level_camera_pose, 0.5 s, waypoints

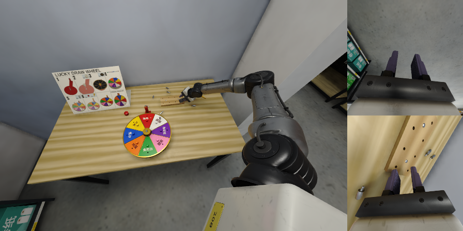R 73 673 615, -49 79 37, -65 -61 45, 28. L -351 549 -232, 0 100 0, 100 0 -6, 34. Base. Head -56 57. Camera 736, 0 83 55, 100 0 0
R518668404451579537435439545028 L412637192500600500600500494034 B500500500 E500500

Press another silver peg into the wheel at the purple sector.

R541671395486599507482490598028
